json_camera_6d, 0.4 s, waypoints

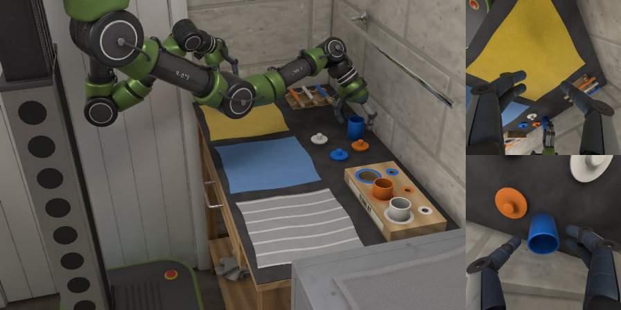R 369 -100 1631, 21 73 65, -71 -34 61, 71, tips 0 -45 145, 12 43 147, -12 43 147. L -10 -232 1756, 38 74 55, 55 -66 52, 54, tips 0 36 146, 12 -35 146, -12 -35 146. Base. Camera 1649, -5 -85 -53
{"right": {"position": [0.369, -0.100, 1.631], "rotation": [-0.665, 0.598, -0.447, -0.715, -0.338, 0.612], "gripper": 0.071, "thumb": [0.000, -0.045, 0.145], "index": [0.012, 0.043, 0.147], "middle": [-0.012, 0.043, 0.147]}, "left": {"position": [-0.010, -0.232, 1.756], "rotation": [-0.749, -0.107, 0.654, 0.546, -0.661, 0.516], "gripper": 0.054, "thumb": [0.000, 0.036, 0.146], "index": [0.012, -0.035, 0.146], "middle": [-0.012, -0.035, 0.146]}, "base": [0.000, 0.000, 0.000]}

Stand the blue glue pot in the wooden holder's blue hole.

{"right": {"position": [0.370, -0.100, 1.630], "rotation": [-0.665, 0.598, -0.447, -0.715, -0.338, 0.612], "gripper": 0.062, "thumb": [0.000, -0.040, 0.145], "index": [0.012, 0.039, 0.147], "middle": [-0.012, 0.039, 0.147]}, "left": {"position": [-0.010, -0.232, 1.757], "rotation": [-0.749, -0.108, 0.654, 0.546, -0.661, 0.516], "gripper": 0.054, "thumb": [0.000, 0.036, 0.145], "index": [0.012, -0.035, 0.146], "middle": [-0.012, -0.035, 0.146]}, "base": [0.000, 0.000, 0.000]}
